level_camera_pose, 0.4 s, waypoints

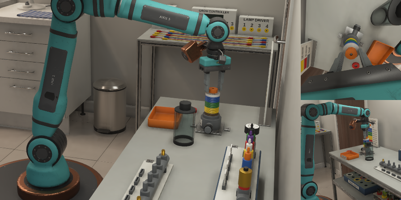R 254 600 1803, 0 100 -1, -93 0 -38, 46. Camera 767, 1 34 94, 100 -2 0
R563650701500600499407500462046

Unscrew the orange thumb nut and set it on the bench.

R563650701500600500418500557046
